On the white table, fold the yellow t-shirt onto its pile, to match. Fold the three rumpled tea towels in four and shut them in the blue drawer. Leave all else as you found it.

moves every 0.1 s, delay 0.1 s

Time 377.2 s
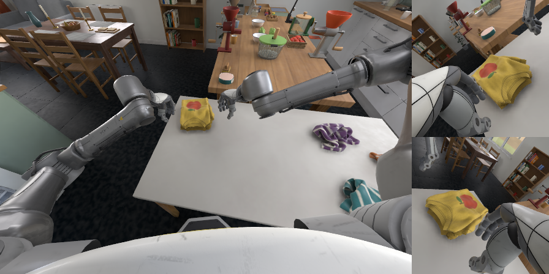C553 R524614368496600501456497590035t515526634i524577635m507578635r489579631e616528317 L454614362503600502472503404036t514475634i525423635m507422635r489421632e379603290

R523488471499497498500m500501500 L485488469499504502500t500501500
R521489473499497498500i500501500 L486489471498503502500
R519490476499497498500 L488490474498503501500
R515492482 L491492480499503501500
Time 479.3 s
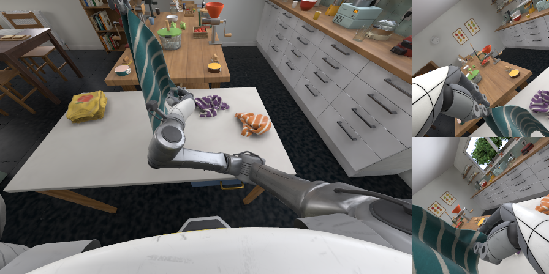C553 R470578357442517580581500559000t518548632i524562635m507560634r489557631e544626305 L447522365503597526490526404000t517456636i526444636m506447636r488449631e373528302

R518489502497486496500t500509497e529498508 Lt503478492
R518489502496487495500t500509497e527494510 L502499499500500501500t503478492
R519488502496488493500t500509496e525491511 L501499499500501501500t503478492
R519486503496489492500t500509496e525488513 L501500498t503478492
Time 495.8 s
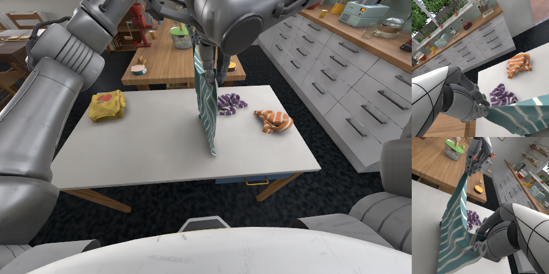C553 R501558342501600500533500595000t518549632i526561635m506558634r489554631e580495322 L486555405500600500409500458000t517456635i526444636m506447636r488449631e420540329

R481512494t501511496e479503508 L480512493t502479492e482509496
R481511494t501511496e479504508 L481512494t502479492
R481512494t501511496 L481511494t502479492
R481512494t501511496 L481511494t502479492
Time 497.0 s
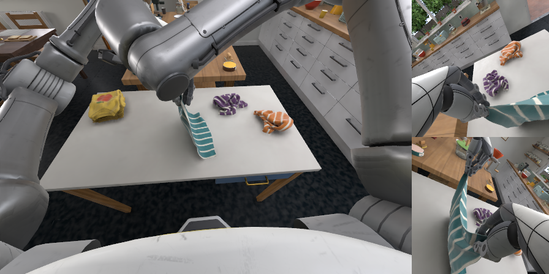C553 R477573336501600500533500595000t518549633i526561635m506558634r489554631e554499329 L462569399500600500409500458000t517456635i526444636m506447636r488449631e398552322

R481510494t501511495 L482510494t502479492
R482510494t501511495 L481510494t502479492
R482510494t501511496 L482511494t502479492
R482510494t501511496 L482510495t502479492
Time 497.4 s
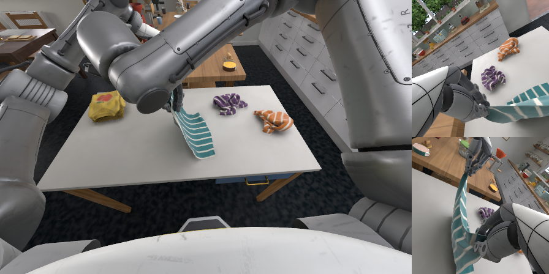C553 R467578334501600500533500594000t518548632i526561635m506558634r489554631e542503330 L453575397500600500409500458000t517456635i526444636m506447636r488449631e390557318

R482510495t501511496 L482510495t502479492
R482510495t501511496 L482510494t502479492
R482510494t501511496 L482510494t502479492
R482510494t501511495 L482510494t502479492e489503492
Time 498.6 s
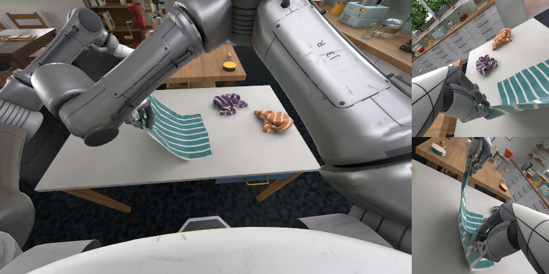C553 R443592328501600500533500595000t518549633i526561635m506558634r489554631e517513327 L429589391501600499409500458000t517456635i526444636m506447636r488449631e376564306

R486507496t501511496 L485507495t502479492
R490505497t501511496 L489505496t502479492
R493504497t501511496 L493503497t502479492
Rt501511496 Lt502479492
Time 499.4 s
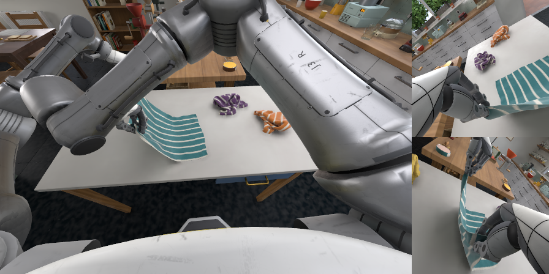C553 R437595327500600500533500595000t518549632i526561635m506558634r489554631e510517324 L422592390501600499409500458000t517456635i526444636m506447636r488449631e373566303

Rt501511496 Lt502479492
Rt501511496 L502498500t502479492
R503499499t501511496 L504498501t502479492
Rt501511495 Lt502479492
Rt501511495 Lt502479492
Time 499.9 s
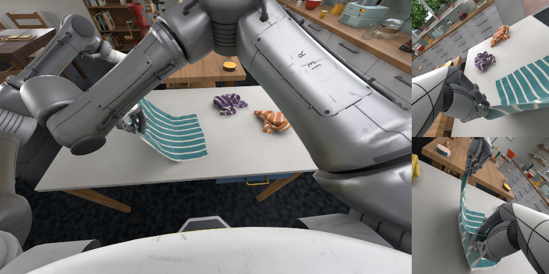C553 R437595327500600500533500595000t518549633i526561635m506558634r489554631e511516324 L423592391501600499409500458000t517456635i526444636m506447636r488449631e373566303

Rt501511495 L501499499501500500500t502479492
Rt501511496 Lt502479492
Rt501511496 Lt502479492
Rt501511496 Lt502479492
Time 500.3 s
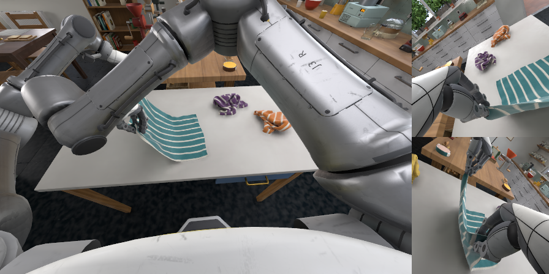C553 R437595327500600500533500595000t518549633i526561635m506558634r489554631e510516324 L423592391501600500409501458000t517456635i526444636m506447636r488449631e373566303

Rt501511496 Lt502479492
Rt501511495 Lt502479492
R502504498t501511495 L501503497t502479492
R502511496t501511495 L501510495t502479492
R503518494t501511496 L502517494t502479492
R504521494t501511496 L502521495t502479492
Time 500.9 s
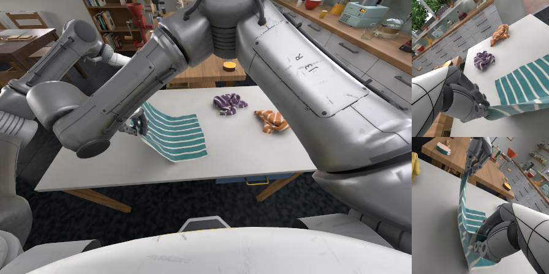C553 R438599326500600500533500595000t518549632i526561635m506558634r489554631e510518325 L423595390501600500409500458000t517456635i526444636m506447636r488449631e373567302

R506520497t501511496 L503520496t502479492
R507517498t501511496 L504516497t502479492
R512512500501501501500t501511495 L510512500501501501500t502479492
R516509502501502501500t501511495 L516509502t502479492
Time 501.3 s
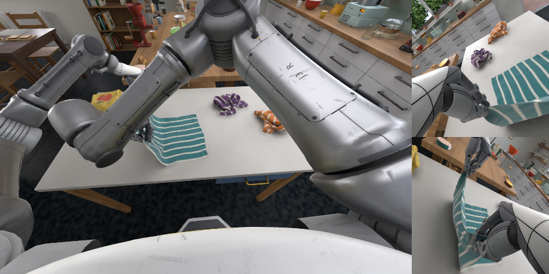C553 R441608325500600500533500594000t518549633i526561635m506558634r489554631e510523327 L425604389500600500409500458000t517456635i526444636m506447636r488449631e373573301

R521507504500503500500t501511495e512502507 L522507504500501500500t502479492
R524506505500503500500t501511496e514500507 L527506505500502500500t502479492
R525506505500503500500t501511496e516501508 L528506506t502479492
R524507506500503500500t501511496e516503508 L527507505t502479492
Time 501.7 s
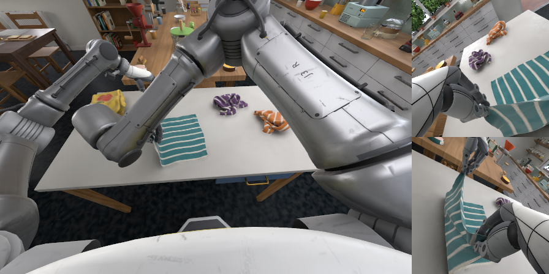C553 R450611328500600501537499593000t518549633i526561635m506558634r489554631e516523330 L435608391500600500408500460000t517456635i526444636m506447636r488449631e378575305

R522508505499503500500t501511496 L525508504500502501500t502479492
R521509504499503501500t501511495 L522509504t502479492
R521510504500503502500t501511495 L522510504500502502500t502479492
R520511504500502502500t501511495 L522511504t502479492
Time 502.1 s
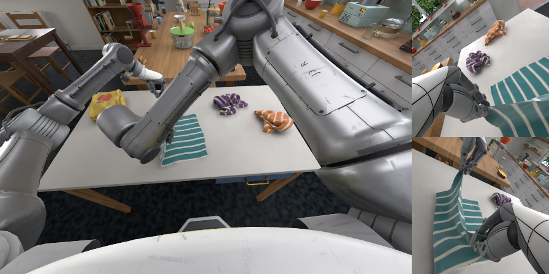C553 R458615330498600500541501591000t518549632i526561635m506558634r489554631e524525333 L444612394498600500407498462000t517456635i526444636m506447636r488449631e384577309

R520512503499503502500t501511496 L521512504500501502500t502479492
R519512503499503502500t501511496 L521513504500502502500t502479492
R519512504499503502500t501511496 L520512504500502502500t502479492
R519513504499502502500t501511496 L520513503500502502500t502479492
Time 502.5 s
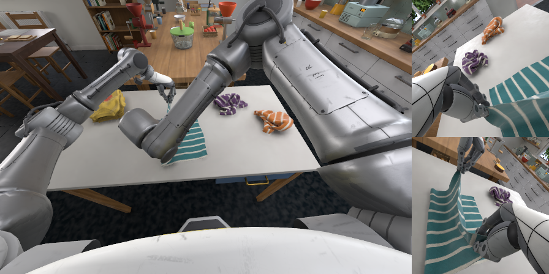C553 R466621332495600499544503590000t518549633i526561635m506558634r489554631e531529336 L452618396495600499407495465000t517456635i526444636m506447636r488449631e391579313

R519513503500503502500t501511496 L520514503500501503500t502479492
R518513503500503502500t501511495 L520514503500501503500t502479492
R517513503499503502500t501511495e516508505 L519514503499502503500t502479492
R517514504499503502500t501511495e517508505 L518515503t502479492
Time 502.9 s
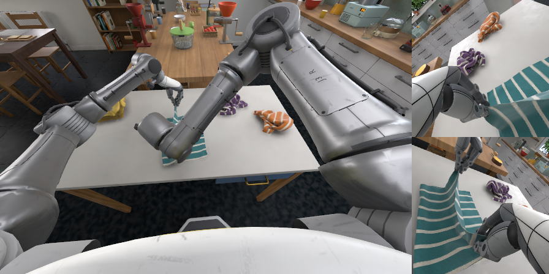C553 R473627334492600498548506588000t518549633i526561635m506558634r489554631e537533338 L460624398491600498406491467000t517456635i526444636m506446636r488449631e399581317

R517515503499503503500t501511496e518512505 L518516503500502502500t502479492
R517515503499503503500t501511496e518513504 L517516503500502503500t502479492
R516515503499502503500t501511496 L518516503500502503500t502479492
R516516503499502503500t501511495e522521504 L517517503500501503500t502479492
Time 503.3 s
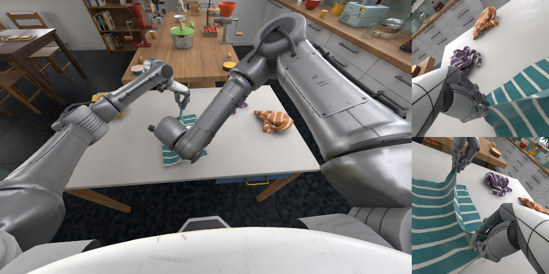C553 R480633335487599497551509586000t518549633i526561635m506558634r489554631e545538340 L467632399488599497406488470000t517456635i526444636m506446636r488449631e406582320

R515516503499503503500t501511495e525529504 L516517503500501503500t502479492
R515516503499503502500t501511495e527535503 L516518502499502503500t502479492
R514517502499503502500t501511496e526536501 L515518502499502503500t502479492
R514517502499504503500t501511496e523530499 L514518502500502503500t502479492e523501506
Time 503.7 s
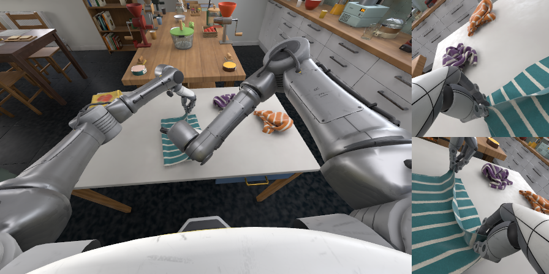C553 R485640337484599496554512583000t518549632i526561635m506558634r489554631e553547341 L473639401484599496405484472000t517456635i526444636m506446636r488449631e413583321

R512516502500504503500t501511496e521526498 L512517502500501502500t502479492
R510514501500503502500t501511496e519529496 L511514501500501502500t502479492
R508513500499502501500t501511495e515526496 L509514500t502479492
R506509501t501511495e511512498 L506509501500501501500t502479492
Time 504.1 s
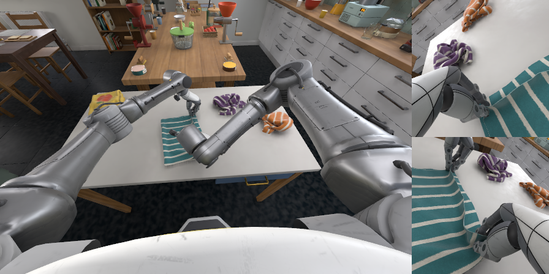C553 R490648338481598495558515580000t518549633i526561635m506558634r489554631e563562340 L478648402481598495406480474000t517456635i526444636m506446636r488449631e423585323

R503505500500501501500t501511495 L503505499t502479492
R501501499t501511496 L501500499t502479492
Rt501511496 Lt502479492
Rt501511496 Lt502479492
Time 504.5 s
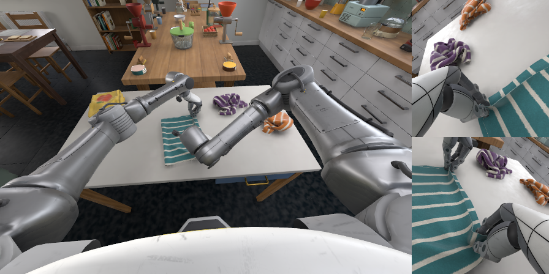C553 R491649338480598495558516580000t518549633i526561635m506558634r489554631e564563340 L479649402480598495406480474000t517456635i526444636m506446636r488449631e425585324

Rt501511496 Lt502479492
Rt501511496 Lt502479492
Rt501511495 Lt502479492
R499499499t501511495 Lt502479492
Rt501511495 Lt502479492
Rt501511496 Lt502479492
Rt501511496 Lt502479492
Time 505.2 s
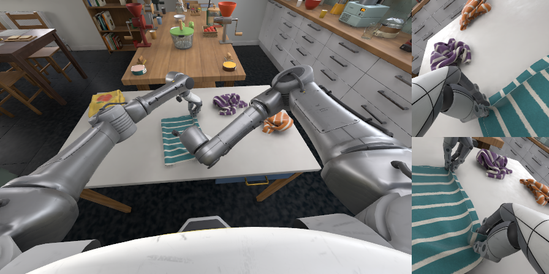C553 R490649338480598495558516580000t518549633i526561635m506558634r489554631e564563340 L479649403480598495406480474000t517456635i526444636m506446636r488449631e425585324

Rt501511496 Lt502479492
R500500500t501511495 L500499499t502479492
R500501502t501511495 L499500501t502479492
R500502504t501511495 L498501502t502479492
R500502505t501511496 L498502503499500501500t502479492
R500502504t501511496 L499502503t502479492
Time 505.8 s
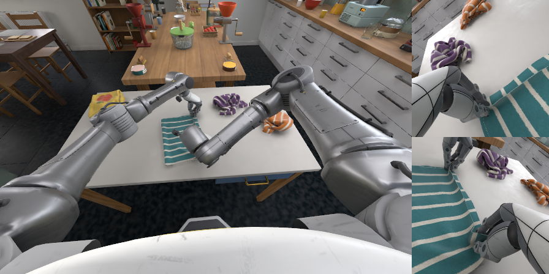C553 R490650340480598495558516580000t518549632i526561635m506558634r489554631e564564340 L478650404480598495406479475000t517456635i526444636m506446636r488449631e427584324

Rt501511496 Lt502479492
Rt501511496 Lt502479492
Rt501511496 Lt502479492
Rt501511495 Lt502479492
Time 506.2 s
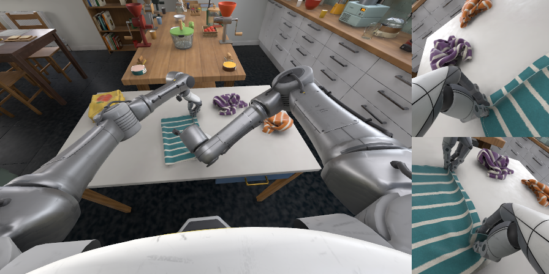C553 R490650341480598495558516580000t518549633i526561635m506558634r489554631e564564340 L478650405479598494406479475000t517456635i526444636m506446636r488449631e429584325

Rt501511495 Lt502479492
Rt501511495 Lt502479492i496514495
R501499500t499503498i498495498m501502500r500506501 Lt501487495i498507498m500500499r500494501
R502499501500501500500t497485501i499510500m501515501r499519501 L502499499t498508499i501487502m501483501r500484501
R502499501t495470501i500522500m501524501r500531501 L503499499t496523499i501472500m500472500r500468500
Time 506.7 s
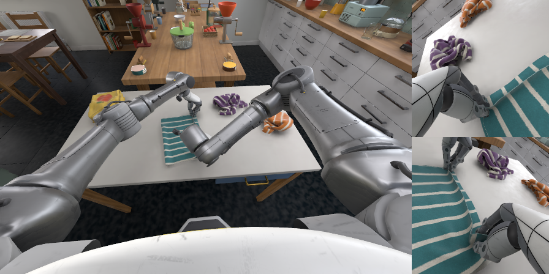C553 R491650341480598495559516579000t518546632i525562635m507562634r489561632e565564340 L478650405479598494406479475000t517456635i525443636m506443636r488442632e429584325

R502499501t495469502i500524501m500520501r500523500 L504498499t496528499i501471499m500468500r500474500
R502499502i500516500m500515500r500511499 L503498499t496523499i499480498m500482499r500485499
R502499502r500505499 L503499499t498511499i499486497m500493499r500492499
R502499502 L502499499t499503500i498492498r500496499
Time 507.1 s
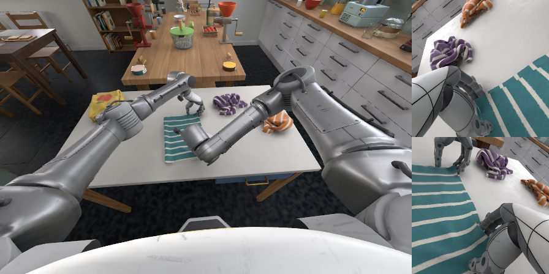C553 R491650342480598495559516579053t513516634i525586635m507585635r489584632e566564340 L480650405479598494406479475053t513484634i525416636m507414635r488417632e431583325

R502499501 L503499499501500500500i499493498
R502499501 L503499499
R502499501 L503499499i500501501
R502500502 L503498499i501504501
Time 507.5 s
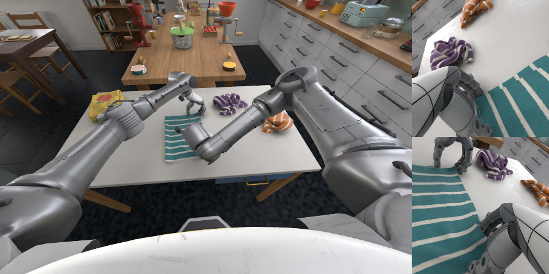C553 R492650343480598495559516579055t513515634i525586635m507586635r489587632e567563340 L481650406479598495406479474056t513484634i524409634m507414635r488414631e432583325

R502500502 L503498499i501505501
R502499501 L502499498
R501499501 L502499498
R501499501 L503499499
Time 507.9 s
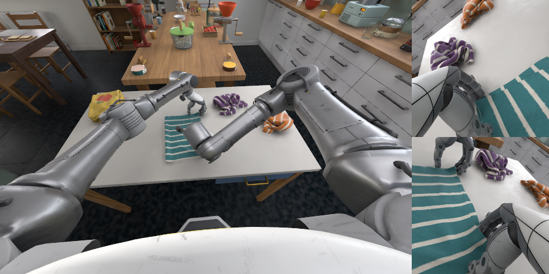C553 R493650344480598495559516579055t513515634i525586635m507586635r489587632e568563339 L482650406479598495406479474054t513484634i525414635m507414635r488414631e433583325

R502499502 L503498499
R502499502 L503499499
R502499501e505503499 L502499499
R501499501e505507498 L501498498500500499500
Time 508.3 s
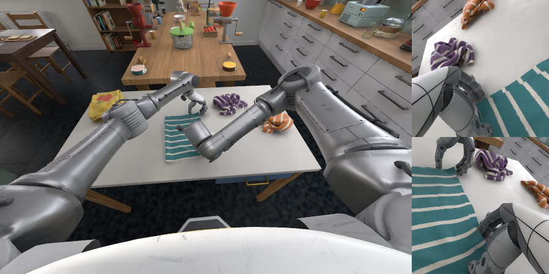C553 R494650345480598495559516579055t513515634i525586635m507586635r489587632e569563339 L483650406479598495406479474054t513484634i525414635m507414635r488414631e435582325

Re503504499
R500499499
hold
L500499498
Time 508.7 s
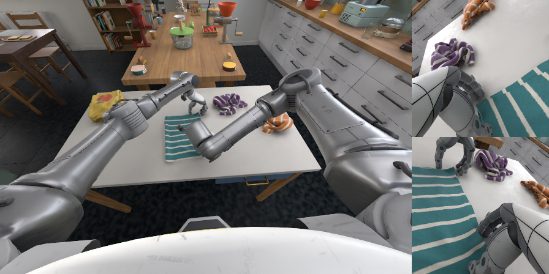C553 R494650345480598495559516579055t513515634i525586635m507586635r489587632e570565339 L484650406480598495405480474054t513484634i525414635m507414635r488414631e435582325

hold
hold
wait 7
L499498497
hold
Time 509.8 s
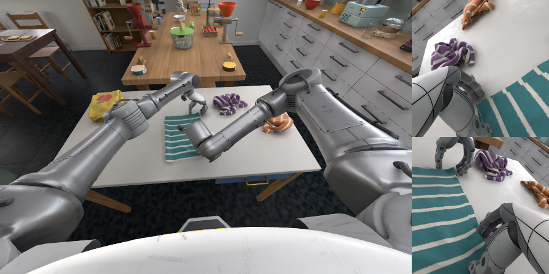C553 R494650345480598495559516579055t513515634i525586635m507586635r489587632e569564339 L484650406480598495405480474054t513484634i525414635m507414635r488414631e435582325

hold
R500488499 L499488497
R500477499 L499477497
R499470499501499500500 L498469498501499500500
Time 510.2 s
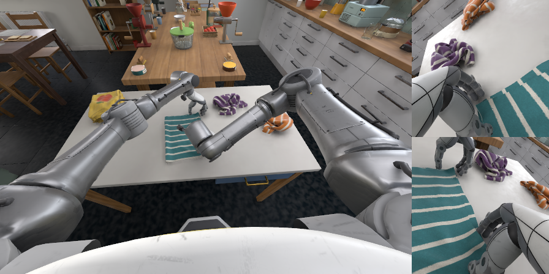C553 R494647345480598495559516579055t513515634i525586635m507586635r489587632e570562339 L483647406480598495405480475054t513484634i525414635m507414635r488414631e432581325

R500470498502497498500e501479502 L499467497502496499500
R502473499504494497500e499477502 L496469497503492496500
R504478499506491495500 L493474495503488494500
R508481499508489494500 L488478492503486494500
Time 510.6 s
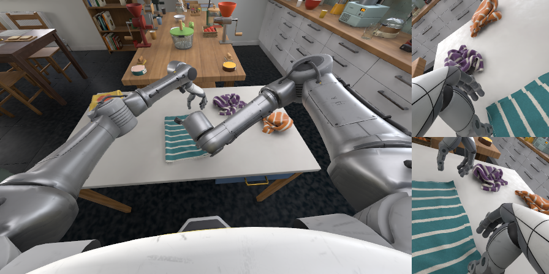C553 R494637345482598498555512582055t513515634i525586635m507586635r489587632e570555340 L483636406482598497407482468054t513484634i525414635m507414635r488414631e425580325

R512482500508489495500 L485478489504486494500
R517484500508489495500 L482479486504486494500e462506486
R519485500508489495500 L479481484504486494500
R523486501508489494500 L474483482504487494500
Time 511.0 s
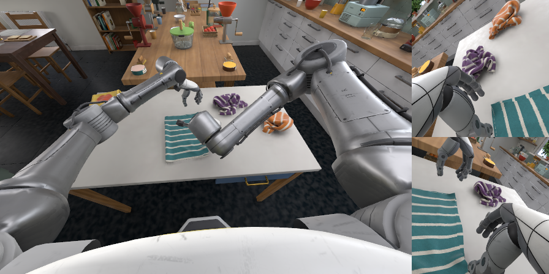C553 R501628346490599508540496592055t513515634i525586635m507586635r489587632e575546339 L476625401492600501416494447054t513484634i525414635m507414635r488414631e404584318

R527488502508489494500e524484494 L471484480504487494500
R530490503508490495500e529486492 L467486478503486494500
R531491502508490495500e530489490 L466488478503487494500
R525494501506492496500 L474492482502490496500
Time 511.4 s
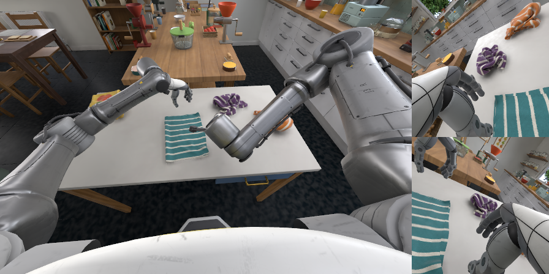C553 R513623348496598519524483596055t513515634i525586635m507586635r489587632e587541336 L464619393501600506428505431054t513484634i525414635m507414635r488414631e387589306

R518497501504495498500 L482496487501494498500
R514498502502497498500 L486498491501496499500
R512498501502497498500e517503494 L487498492501496498500
R506499498502496499500e530539489 L487497491501495498500
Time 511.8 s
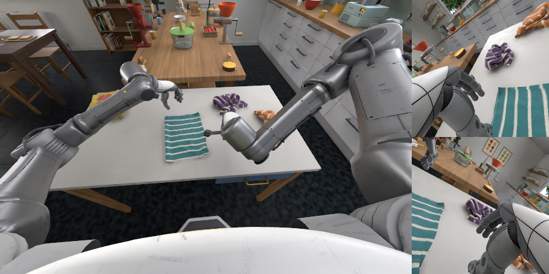C553 R520622349498597524515477596055t513515634i525586635m507586635r489587632e594540333 L456617388503599509435509424054t513484634i525414635m507414635r488414631e380591300

R508499498503496500500e548578475 L487497490501495498500
R521498502504496499500e556594457 L483498487501495498500
R531498504505496497500e554588445 L477496484502493498500
R532499503506495497500e543569443 L472497480502492497500
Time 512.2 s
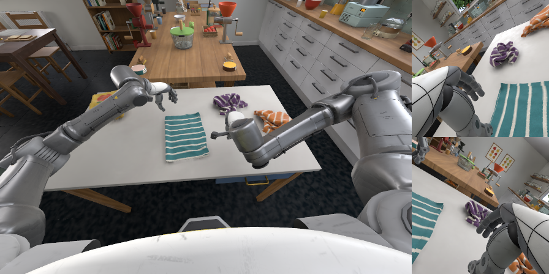C553 R526621350498596527508473596055t513515634i525586635m507586635r489587632e615573317 L449616384506599512442513420054t513484634i525414635m507414635r488414631e373593292

R527499502506495497500e532542453 L473498482502493497500
R520499501505496498500e523520467 L479500486501495498500
R511500501503498499500e513509482 L489500493500497499500
Re504503494
